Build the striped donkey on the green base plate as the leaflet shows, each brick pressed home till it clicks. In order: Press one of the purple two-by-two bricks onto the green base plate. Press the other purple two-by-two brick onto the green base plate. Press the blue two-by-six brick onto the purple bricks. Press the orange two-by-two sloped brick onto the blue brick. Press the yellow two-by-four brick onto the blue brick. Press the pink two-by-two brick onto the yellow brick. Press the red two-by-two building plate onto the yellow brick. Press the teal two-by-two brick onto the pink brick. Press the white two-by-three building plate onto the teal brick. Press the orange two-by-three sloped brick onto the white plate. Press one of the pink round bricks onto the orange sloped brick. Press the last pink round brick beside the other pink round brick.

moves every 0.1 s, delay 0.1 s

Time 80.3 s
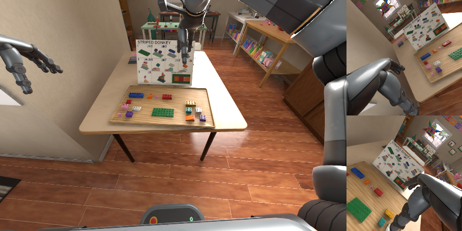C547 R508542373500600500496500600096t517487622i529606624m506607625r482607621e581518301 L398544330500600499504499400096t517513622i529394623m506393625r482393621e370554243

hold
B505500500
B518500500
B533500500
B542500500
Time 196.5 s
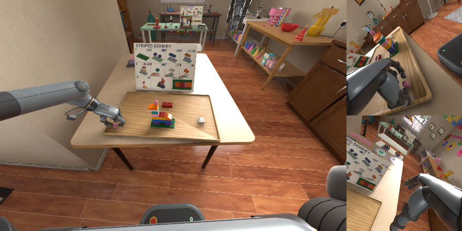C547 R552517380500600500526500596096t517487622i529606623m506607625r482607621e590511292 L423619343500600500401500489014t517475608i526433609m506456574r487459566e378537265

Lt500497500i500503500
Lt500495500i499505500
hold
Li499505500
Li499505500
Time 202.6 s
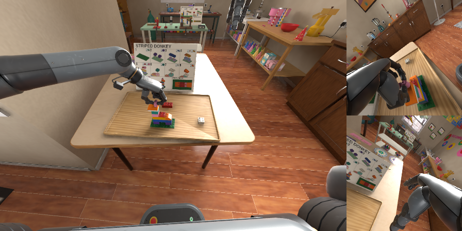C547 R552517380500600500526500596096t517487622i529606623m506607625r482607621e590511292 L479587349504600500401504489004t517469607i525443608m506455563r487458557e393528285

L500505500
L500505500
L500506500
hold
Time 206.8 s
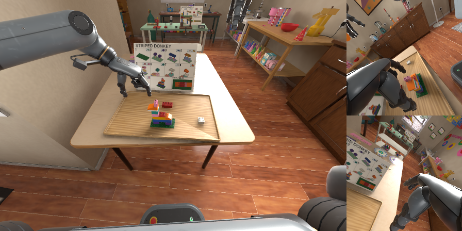C547 R552517380500600500526500596096t517487622i529606623m506607625r482607621e590511292 L460567343504600500401504489054t517502623i528406625m506457575r487460566e384522270

L471497492
L480498494
L488499496
hold
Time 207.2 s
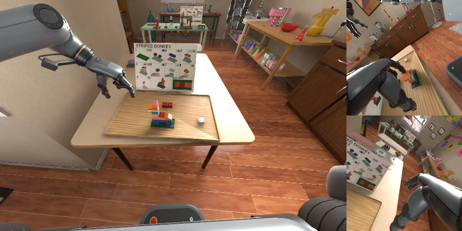C547 R552517380500600500526500596096t517487622i529606623m506607625r482607621e590511292 L446566339504600500401504489054t517502623i528406625m506457575r487460566e379523261

hold
hold
hold
hold
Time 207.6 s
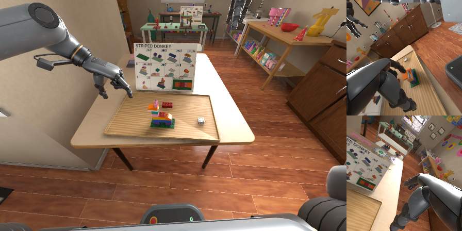C547 R552517380500600500526500596096t517487622i529606623m506607625r482607621e590511292 L445566339504600499401504489054t517502623i528406625m506457575r487460566e379523261

hold
hold
hold
hold
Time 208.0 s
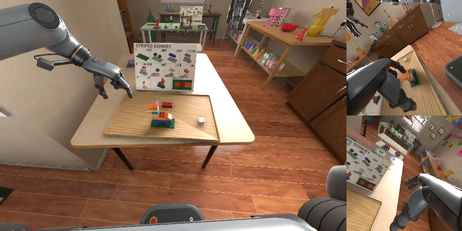C547 R552517380500600500526500596096t517487622i529606623m506607625r482607621e590511292 L445566339504600499401504489054t517502623i528406625m506457575r487460566e379523261

hold
hold
hold
hold
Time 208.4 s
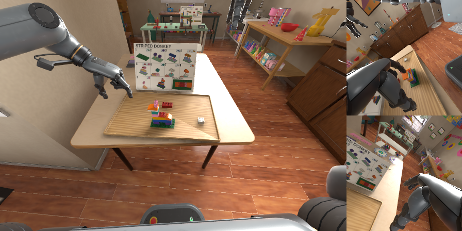C547 R552517380500600500526500596096t517487622i529606623m506607625r482607621e590511292 L445566339504600499401504489054t517502623i528406625m506457575r487460566e379523261

done
